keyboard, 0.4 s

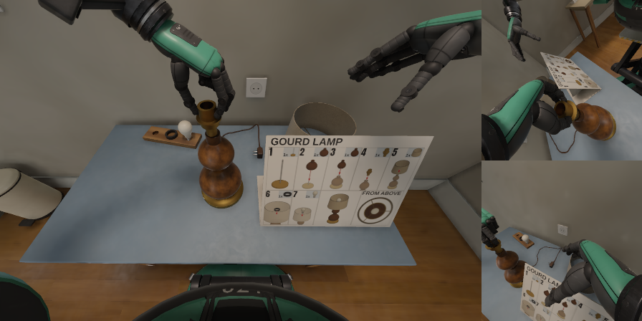R 241 149 280, -57 82 -10, -17 1 99, 96, tips 15 -12 123, 21 106 124, 4 106 125, -13 107 122, -28 104 102. L -68 198 277, -1 100 0, -99 -1 11, 31, tips 17 -24 124, 24 -69 125, 6 -70 125, -10 -42 57, -22 -41 51. Base. Head 0 45. Camera 550, 0 80 60, 100 0 0

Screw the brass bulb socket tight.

L> a1 r1 w1 e32 x15 thumb -1 0 0 index 0 -1 0 ring -1 0 0
